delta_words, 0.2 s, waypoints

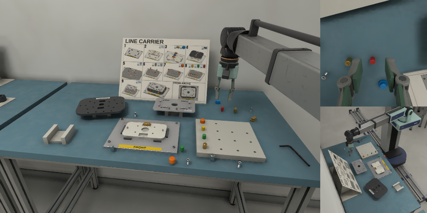R 256 344 753, 0 100 0, -95 0 32, 35. Base. Camera 1279, 0 46 89, 100 0 0

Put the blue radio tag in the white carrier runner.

R right 13 down 4 away 65 ccw 2 open 2 B500500500
